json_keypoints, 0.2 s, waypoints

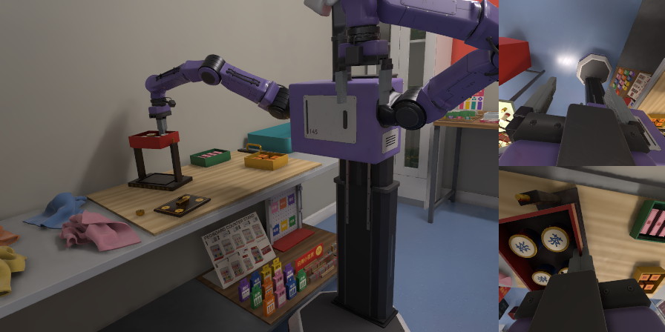R 294 -768 232, 0 0 -100, -94 -33 0, 4. L 350 239 410, 0 0 -100, 0 -100 0, 94. Base. Camera 1107 660 510, -65 -70 -28, -72 69 -8
{"right": {"points": [293.5, -768.1, 352.4, 305.1, -763.7, 232.5, 282.1, -771.8, 232.4]}, "left": {"points": [349.4, 238.8, 529.7, 349.5, 181.8, 409.7, 349.5, 295.8, 409.7]}, "base": [0.0, 0.0, 0.000]}

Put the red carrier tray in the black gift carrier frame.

{"right": {"points": [293.7, -766.8, 290.2, 303.8, -763.3, 170.3, 284.9, -770.0, 170.2]}, "left": {"points": [350.1, 239.9, 529.3, 350.1, 182.9, 409.3, 350.1, 296.9, 409.3]}}
